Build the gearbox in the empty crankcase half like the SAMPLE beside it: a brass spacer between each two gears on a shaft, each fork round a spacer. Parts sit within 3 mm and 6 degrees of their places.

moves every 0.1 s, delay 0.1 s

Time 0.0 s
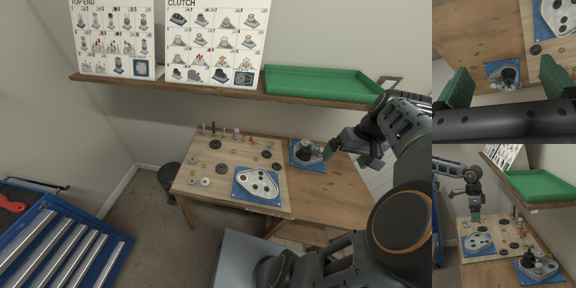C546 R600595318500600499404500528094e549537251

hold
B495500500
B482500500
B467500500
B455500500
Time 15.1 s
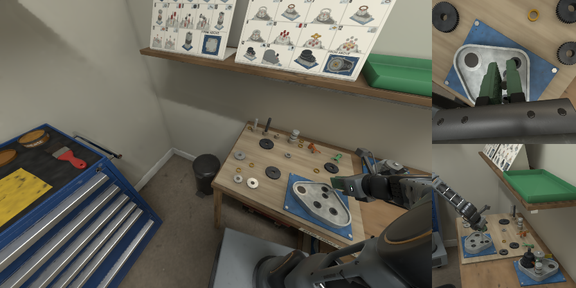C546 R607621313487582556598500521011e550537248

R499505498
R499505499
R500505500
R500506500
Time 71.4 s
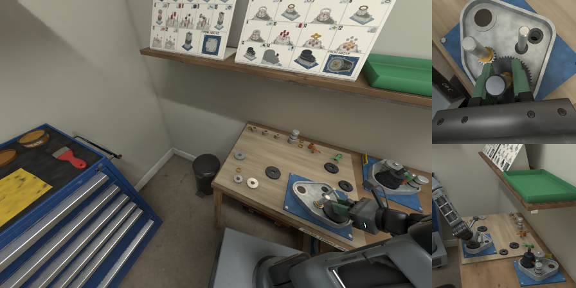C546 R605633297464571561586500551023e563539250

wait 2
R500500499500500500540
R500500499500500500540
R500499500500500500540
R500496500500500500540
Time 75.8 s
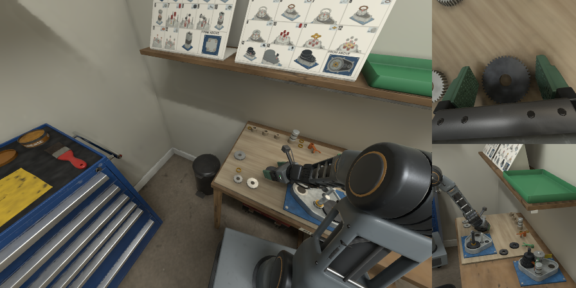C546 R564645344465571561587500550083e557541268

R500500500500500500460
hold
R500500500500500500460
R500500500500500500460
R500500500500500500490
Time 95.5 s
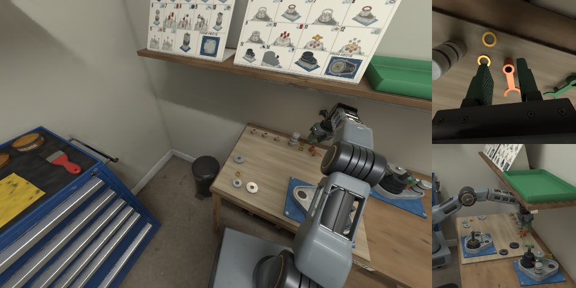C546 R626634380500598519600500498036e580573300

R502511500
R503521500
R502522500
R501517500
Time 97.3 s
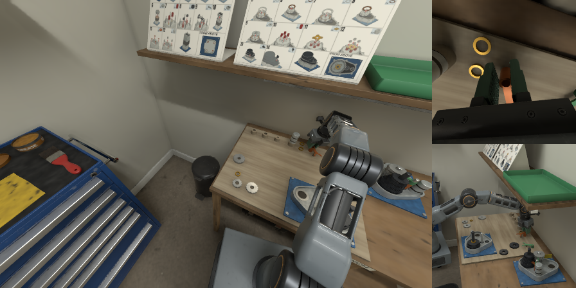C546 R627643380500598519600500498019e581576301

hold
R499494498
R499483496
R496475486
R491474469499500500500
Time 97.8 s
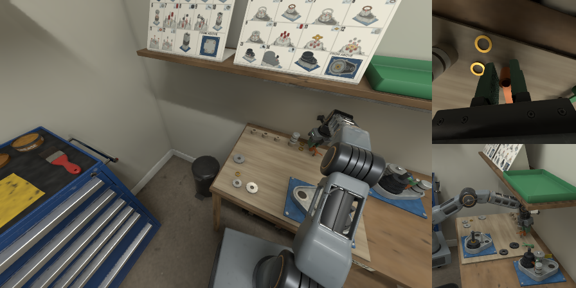C546 R627640380500598520600500498019e581574300

R488477459
R488482455
R487486454
R487487454
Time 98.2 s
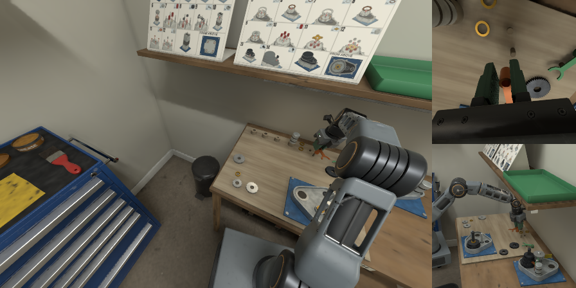C546 R622630364501598519600500498019e574557287

R487488453
R487488453
R487488454
R487488453
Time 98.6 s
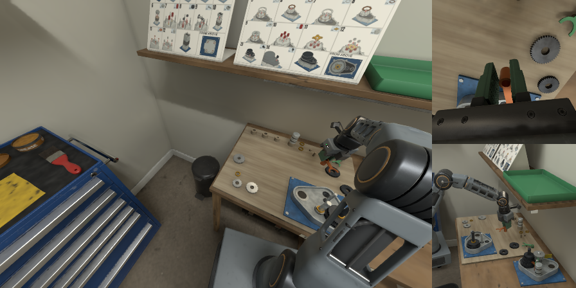C546 R616625343501598520600500498019e566545271

R487487453
R487487453
R488489456
R489492461
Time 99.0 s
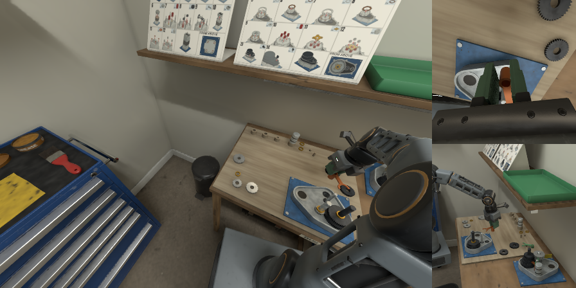C546 R610619322500598520600500498019e555538255

R492496470
R495500480
R497501488
hold
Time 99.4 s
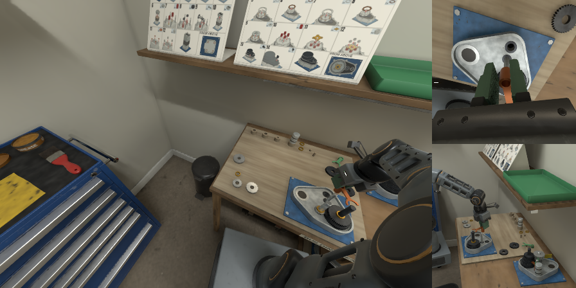C546 R606617309500598519600500498019e547537246

hold
hold
hold
hold
R501502500499499500500
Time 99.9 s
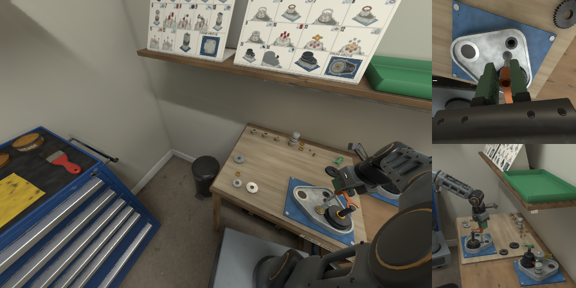C546 R605617308500598519600500499019e546536246

R501505500
R501506500
R501505500
R500506500
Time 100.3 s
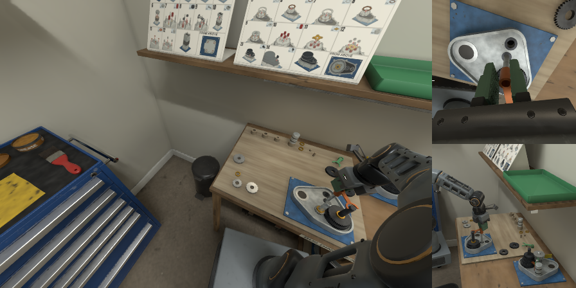C546 R606619308500598518600500499019e547537247

R500506500
R500503500
hold
hold
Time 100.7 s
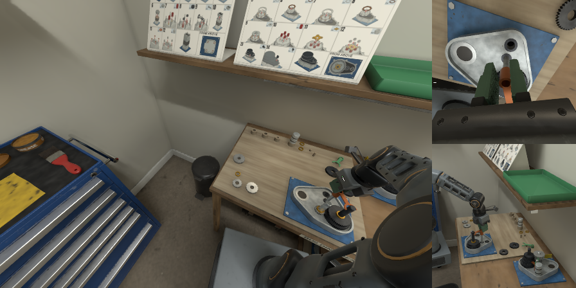C546 R606621308500598518600500499019e548537247

R500501500
R500511500
R500522500
R500526500
R500524500
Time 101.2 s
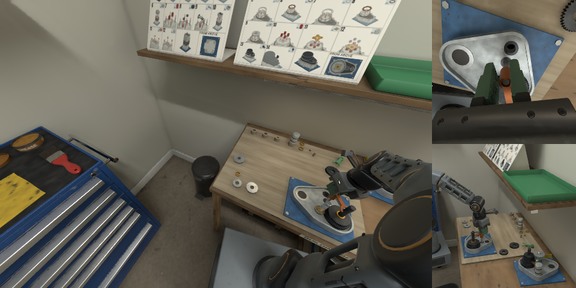C546 R606628308500598518600500500019e549537249

R500518500
R500510500
R500504499
hold
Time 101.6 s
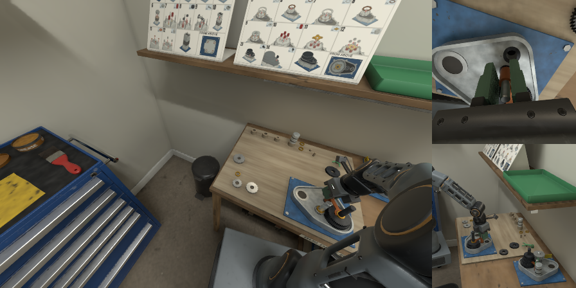C546 R606634308500598518600500499019e553537252

R500500500
hold
hold
R500499500499500500540
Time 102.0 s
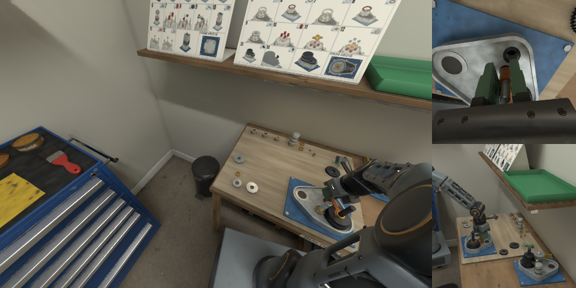C546 R606635308500598518600500499019e553537252

R500499500499500500540
R500499500500500500540
R500497500501500500540
R503489504502500500540
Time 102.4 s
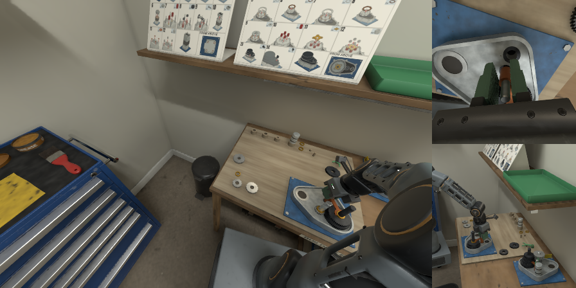C546 R606634308500598518600500499024e553537252

R508483510504501500540
R519489523510502500535
R529499534516503500500
R533506539518504499500
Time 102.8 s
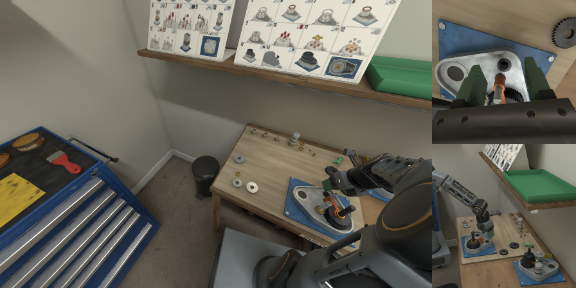C546 R612629315500596529600500497060e554538253

R533507539518504499500
R533508540518504499500
R533509538518504498500
R530508534517504498500
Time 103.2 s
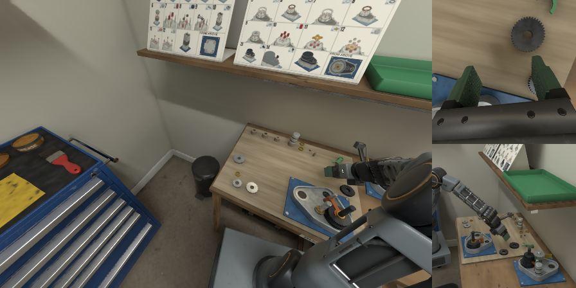C546 R626633332504585553600501491073e567542262

R526507530515503498500
R519505523511502498500
R513503515508502499500
R506502507
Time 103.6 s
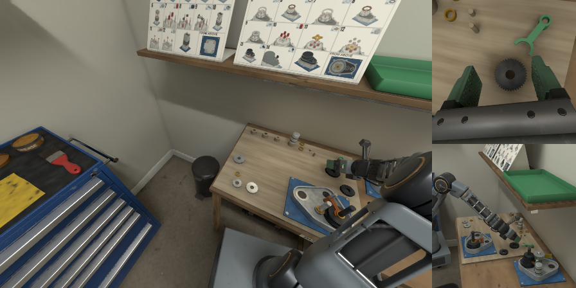C546 R637636344509573568599500487073e577548269

R502500502
hold
R500500500
R500503500
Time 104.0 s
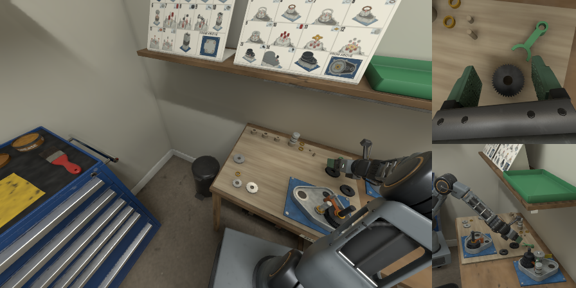C546 R638636345509571570599500487073e578549270

R500512500
R499520500
R499521500
R500517499
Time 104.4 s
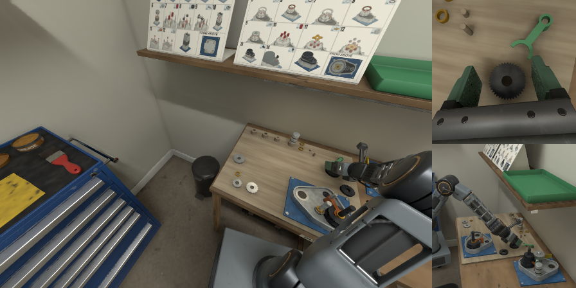C546 R637642345509571570599500487073e580551271

R500509499
hold
hold
hold
R500500500500500500460
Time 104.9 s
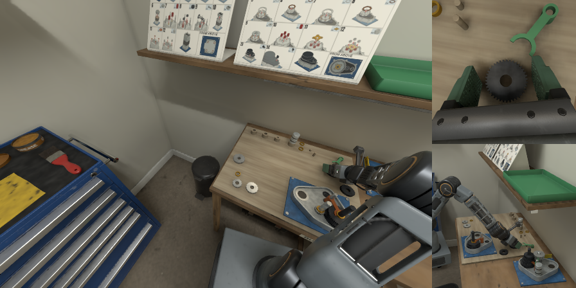C546 R637645345509571570599500487073e582552272

R500500500500500500460
R500500500500500500460
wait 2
R500500500500500500460
R500499500500500500490
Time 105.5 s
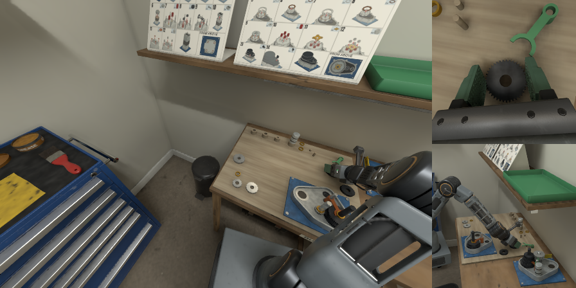C546 R637645345509571570599500487057e582552272

R500499500500500500490
R499493499500499500490
R497482496500498500500
R492473486500495500500
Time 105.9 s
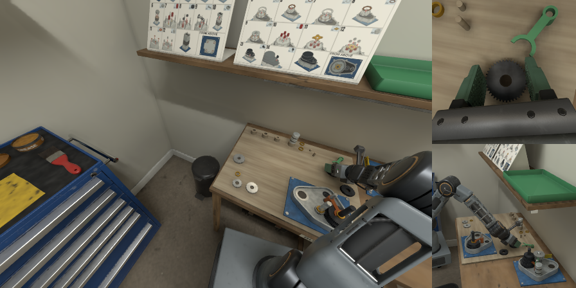C546 R637643344508571570599500488056e581552272

R484470473500491500500
R478470465500488500500
R476470463500486500500
R477471464500486500500
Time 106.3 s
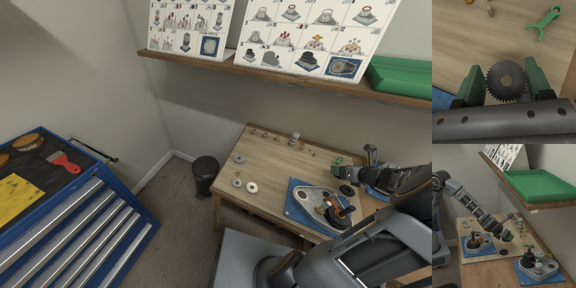C546 R630630333499571571600500502056e573544263

R477470463500486500500
R476470463500486500500
R476470463500486500500
R476474462500486500500
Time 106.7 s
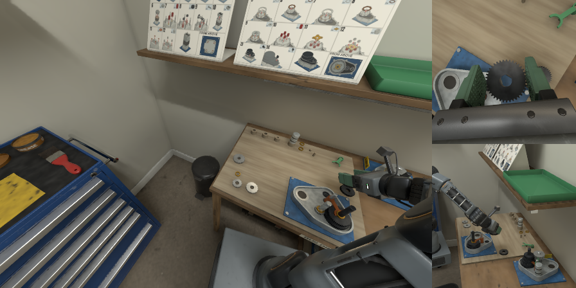C546 R619617316485571569598500522056e561539252

R475478460499485500500
R475487460499485501500
R477497464500487501500
R482503470500489500500
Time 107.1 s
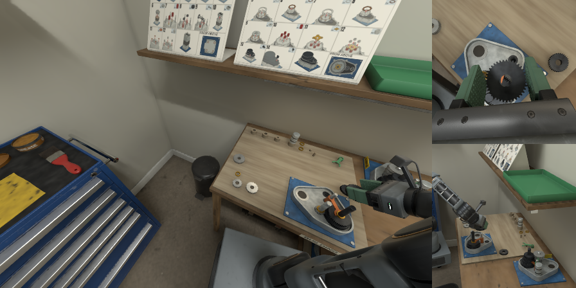C546 R608609299470571564591500542056e550537246

R488506480500492500500
R493505489
hold
R499500499500499500500
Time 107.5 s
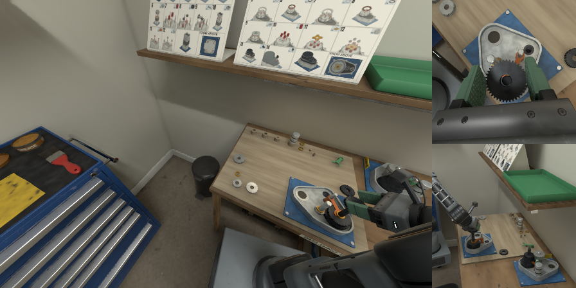C546 R603611292464571561586500550056e547537245

hold
hold
hold
R501501500
R502503500
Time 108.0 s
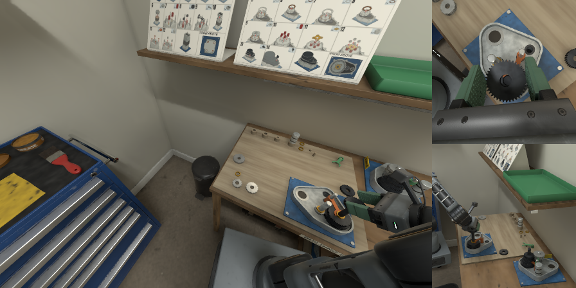C546 R603611291464571561586500551056e547537245

R501506500
R500510500
R500516500
R500521499
